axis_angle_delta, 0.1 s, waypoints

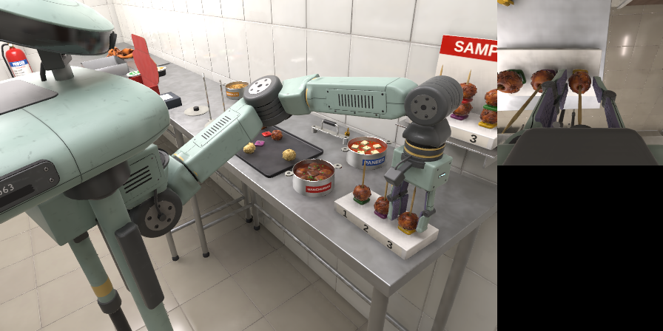R 534 -446 67, 0 0 -100, -32 -95 0, 44. Base. Camera -48 -569 536, 62 59 -52, 64 -76 -10

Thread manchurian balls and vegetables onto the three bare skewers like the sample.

position: 0.0 0.0 1.4; rotation: -0.35 -0.46 -0.82 0.4
base: 0.0 0.0 0.0
